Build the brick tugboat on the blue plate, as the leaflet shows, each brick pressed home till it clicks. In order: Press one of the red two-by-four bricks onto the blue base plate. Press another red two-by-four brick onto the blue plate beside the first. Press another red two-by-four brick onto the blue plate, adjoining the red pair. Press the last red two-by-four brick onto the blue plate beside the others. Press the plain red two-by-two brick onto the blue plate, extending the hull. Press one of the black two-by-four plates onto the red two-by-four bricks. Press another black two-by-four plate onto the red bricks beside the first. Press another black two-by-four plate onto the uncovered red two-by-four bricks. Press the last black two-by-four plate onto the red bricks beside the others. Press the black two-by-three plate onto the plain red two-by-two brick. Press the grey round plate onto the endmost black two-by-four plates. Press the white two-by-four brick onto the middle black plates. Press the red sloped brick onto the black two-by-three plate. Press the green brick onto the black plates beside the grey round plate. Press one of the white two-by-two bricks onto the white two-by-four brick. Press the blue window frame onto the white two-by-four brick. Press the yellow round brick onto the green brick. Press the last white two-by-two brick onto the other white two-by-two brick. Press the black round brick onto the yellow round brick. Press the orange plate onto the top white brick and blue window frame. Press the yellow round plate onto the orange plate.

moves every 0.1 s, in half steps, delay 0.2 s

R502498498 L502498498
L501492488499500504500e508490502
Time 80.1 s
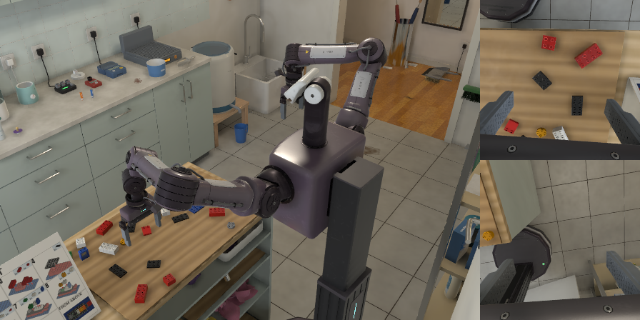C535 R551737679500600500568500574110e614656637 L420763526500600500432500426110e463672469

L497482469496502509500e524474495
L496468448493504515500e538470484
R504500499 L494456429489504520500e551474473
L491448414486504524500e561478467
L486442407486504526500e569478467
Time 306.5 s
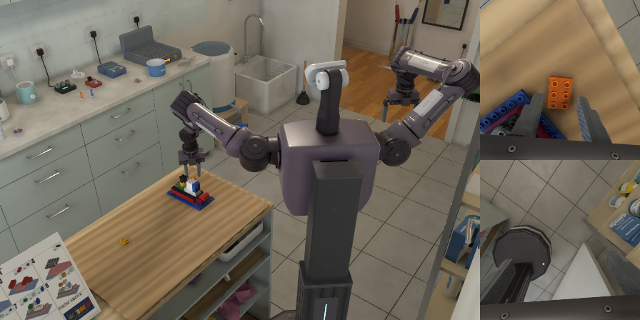C535 R656737662500600500600500506110e673656587 L444809666500600500598500521041e453690607

L501506496
hold
hold
hold
hold
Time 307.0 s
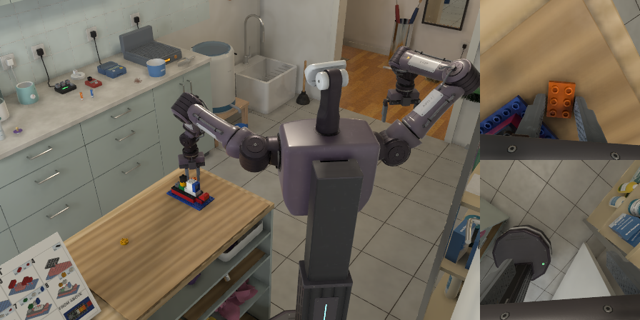C535 R656737662500600500600500506110e673656587 L443813666500600500598500521034e453692609

hold
L500498498
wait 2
L502478492500498500500
L504456484500492500500
L505436468500480500500
L505422452500470500500e472468434
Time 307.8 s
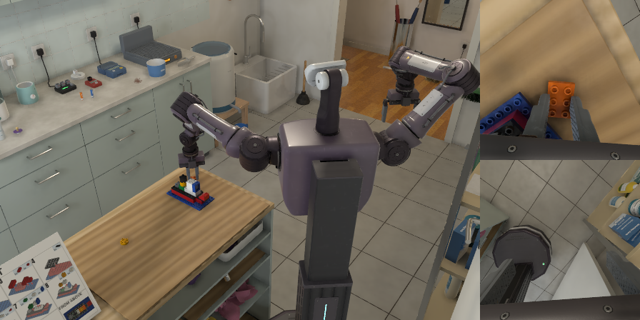C535 R656737662500600500600500506110e673656587 L444811666500600500598500522024e453691608

L505412442500464500500e469470419
L506414436500460500500e472480418
L507436432498456502500e473498420
L508466428498452502500e472520424
L507486434498456500500e476530433
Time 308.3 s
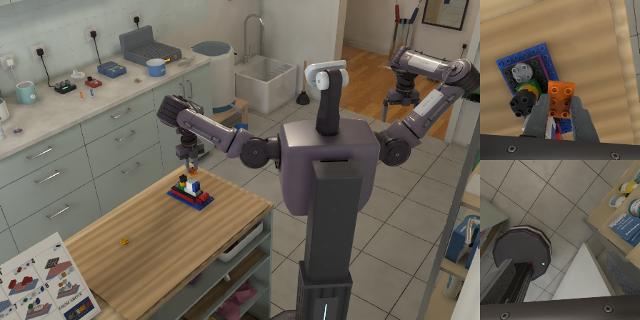C535 R656736662500600500600500506110e673656587 L445790654500600501588499548024e445683587

L507496444498464500500
L505500458498474500500
L505498470500484500500e498502481
L503498480500490500500e503488495
L503498488e504486501
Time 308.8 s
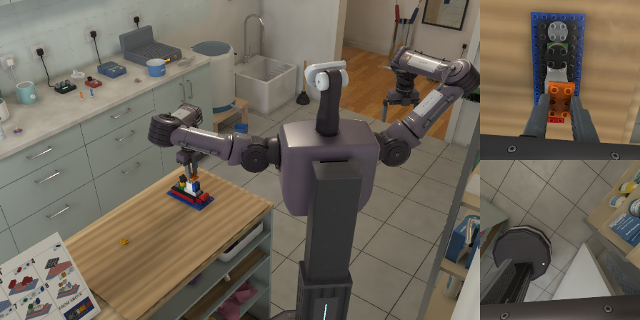C535 R656736662500600500600500506110e672657588 L447786638500600500563500577024e438691569

L501498494500498500500
L501498496
hold
hold
L501506496500498500500
L501514496
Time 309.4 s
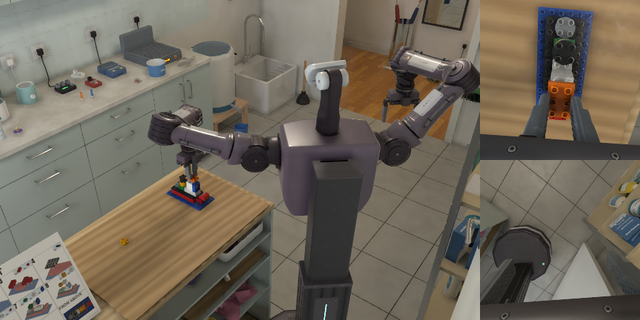C535 R656737662500600500600500506110e673656588 L447786636500600500560500580024e439689568

L501514496
L500510498
L503506497
hold
L505500497
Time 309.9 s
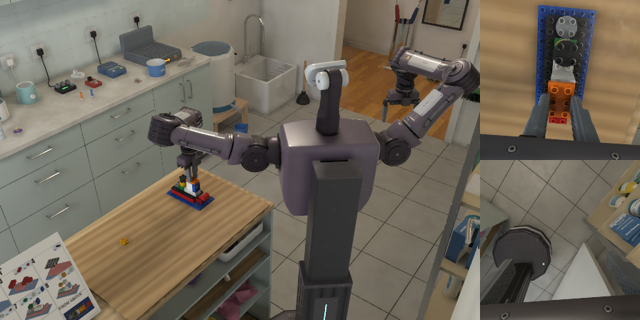C535 R656737662500600500600500506110e673656588 L447789636500600500560500580024e439690568

L504500499
L502500500
hold
L498500500
L496500499
